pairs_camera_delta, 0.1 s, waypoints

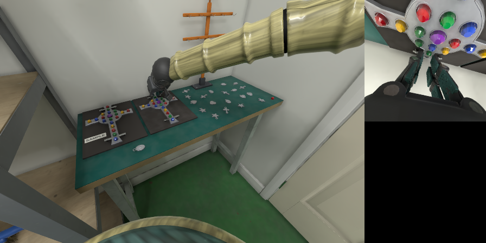R -139 -148 682, -35 9 93, -88 31 -36, 20. Camera 369, 0 -77 -64

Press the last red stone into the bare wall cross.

position x=+3 y=-7 z=-6 rotation rx=+0.0 ry=-0.1 rz=+0.0
